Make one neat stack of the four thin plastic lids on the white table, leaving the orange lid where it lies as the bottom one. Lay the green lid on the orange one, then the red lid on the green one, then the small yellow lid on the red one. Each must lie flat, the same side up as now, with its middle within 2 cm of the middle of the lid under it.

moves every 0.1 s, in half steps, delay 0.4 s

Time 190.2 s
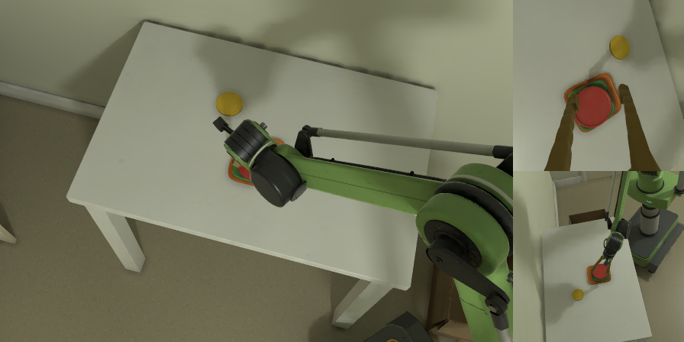C564 R502813423497589545544461581085e580667314

R482508569498516534500
R482512569498516532500
R483518571498514528500
R483524571498512523500
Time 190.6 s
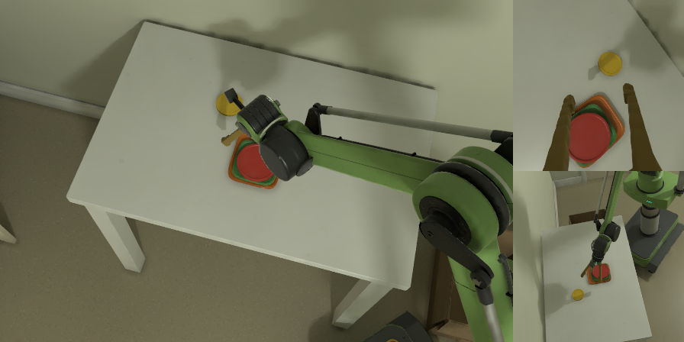C564 R498815439481588544562476575096e581671323

R483526569500508520500
R487522553500506515500
R491514533499504511500
R496506514
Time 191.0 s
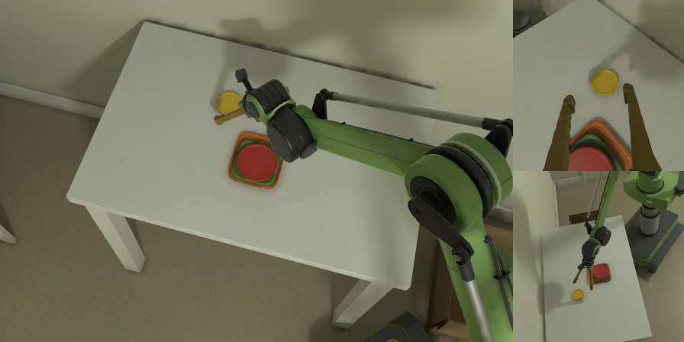C564 R494819454467583545573492568096e581678332

R498502504501502503500
hold
hold
hold
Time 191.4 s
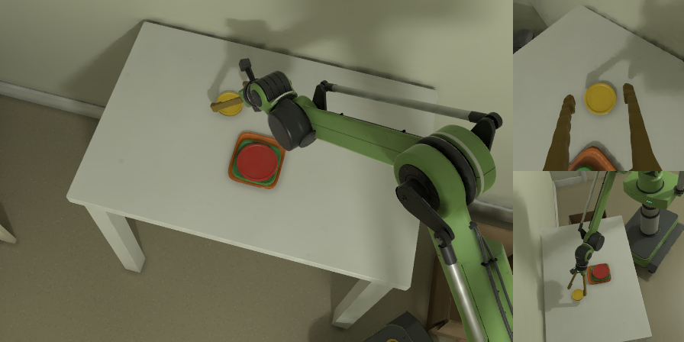C564 R491823464461580545576500565096e580686340

hold
hold
R500496500
hold
R501496498
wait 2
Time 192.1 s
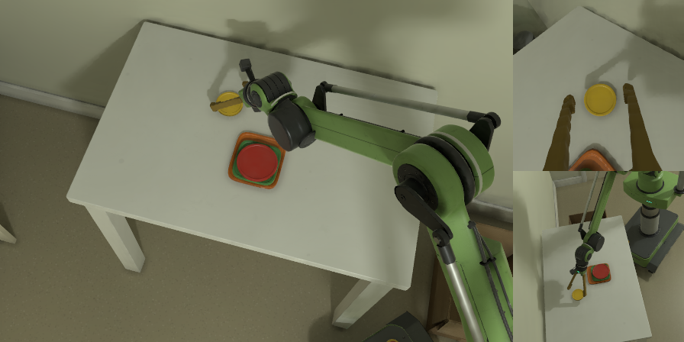C564 R491823465461580546577500564096e580687341

R500514500
R498528499
R497534501
R497528501
R498516499
hold
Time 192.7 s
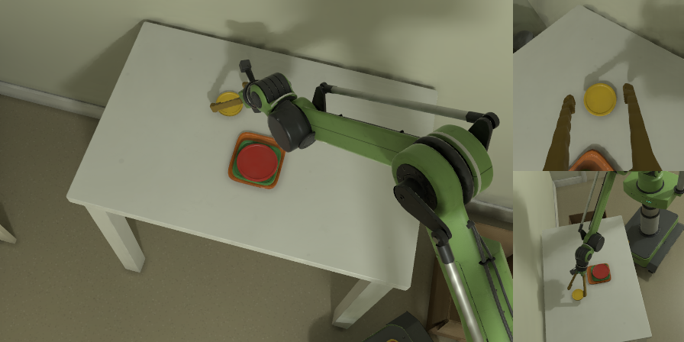C564 R491825465461580546577500564096e580687341

hold
R502498501500500500469
hold
R501496498
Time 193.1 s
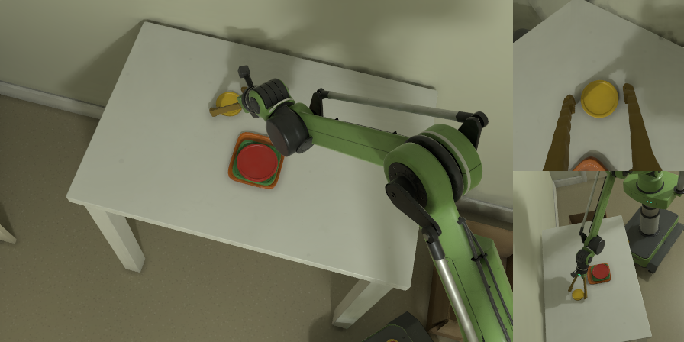C564 R490831465461580546577500564096e578691344

hold
hold
hold
hold
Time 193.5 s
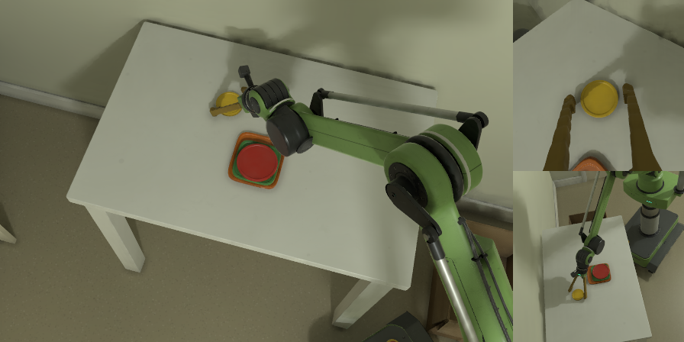C564 R491831465461580546577500564092e578691344

hold
hold
hold
R503484495
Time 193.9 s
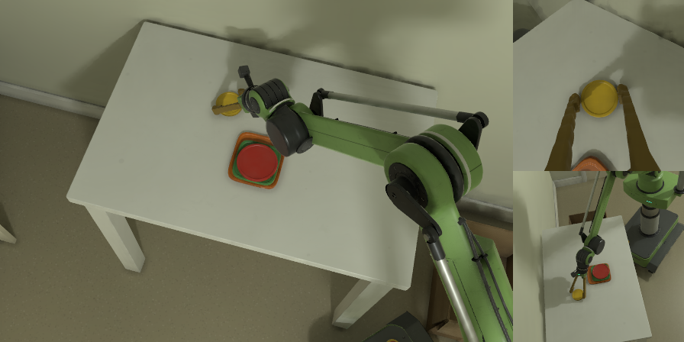C564 R490831465461580546577500564076e578691344

R506468487
R513448473
R517440457
R527452436
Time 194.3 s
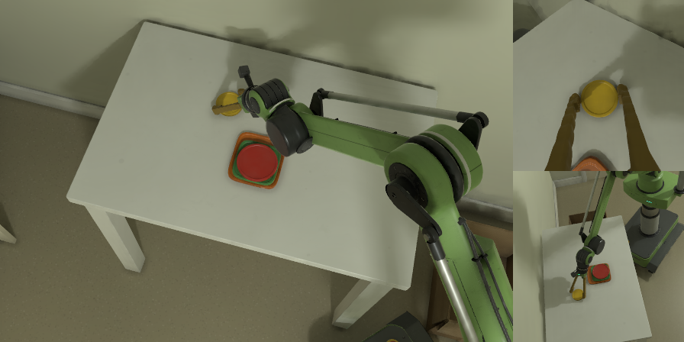C564 R490830465461580546577500564075e578691344

R534472417
R539490406
R541498402
R540502404
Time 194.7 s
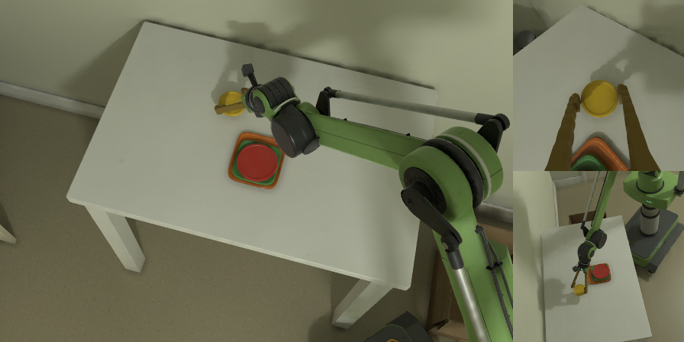C564 R493820458461580546577500564075e581683338

R539502406
R536502413
R532502425
R524502443
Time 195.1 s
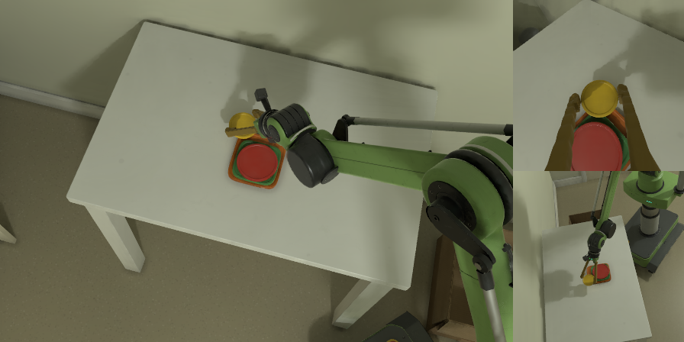C564 R501819438461579547577500564075e586672328

R516500461
R507500479
hold
hold
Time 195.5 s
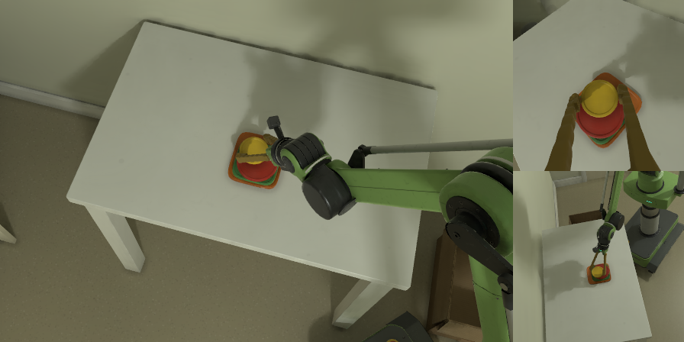C564 R508819421461579547577500564075e589666320

hold
R501506498
R502514496
R502516496
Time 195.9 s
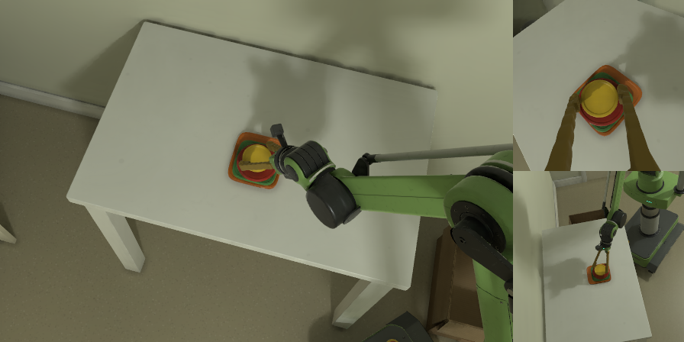C564 R510820418461580546577500564075e589664318

R502512496
hold
R501502498
R501498498
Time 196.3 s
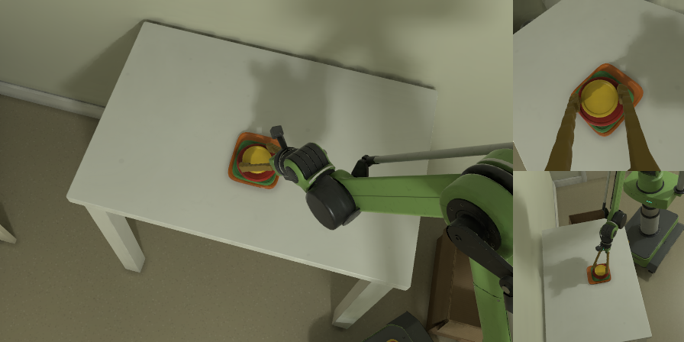C564 R510822417461580546577500564075e589665319

hold
R501498498500500500521
hold
hold
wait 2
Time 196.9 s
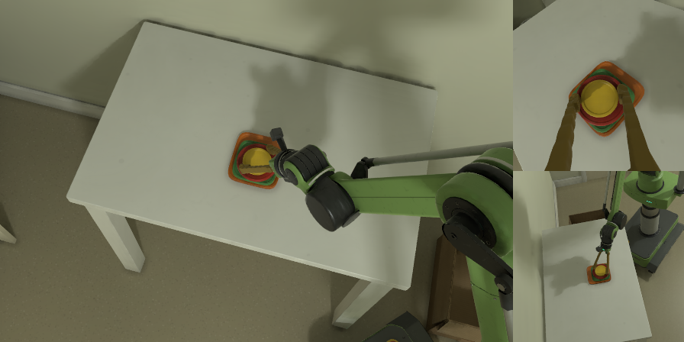C564 R510824417461580546577500564075e588666320

hold
R501494498
R502480496
R505462494
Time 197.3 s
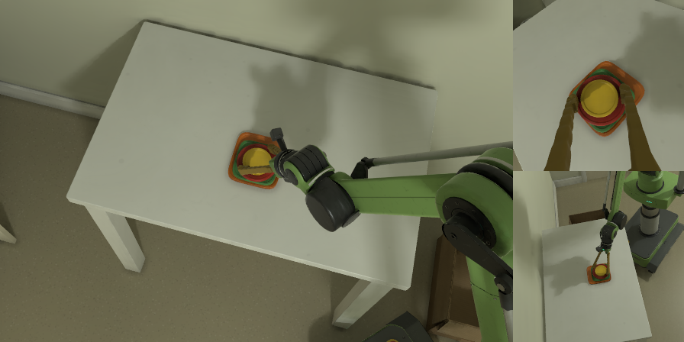C564 R510824417461580546577500564088e588666320

R515440483
R523422473
R529416465
R530422463
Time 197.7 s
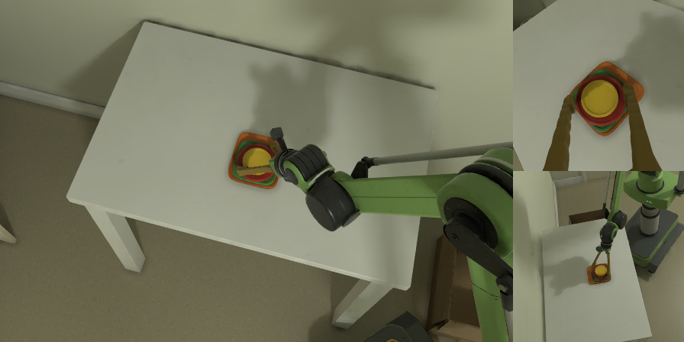C564 R510822417461580546577500564096e588665319

R525440470
R518458480
R509480491
hold
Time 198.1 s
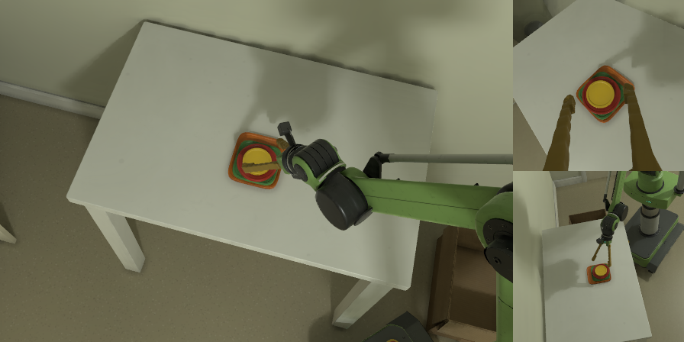C564 R513810413462580546577500564096e598656307

hold
hold
hold
hold
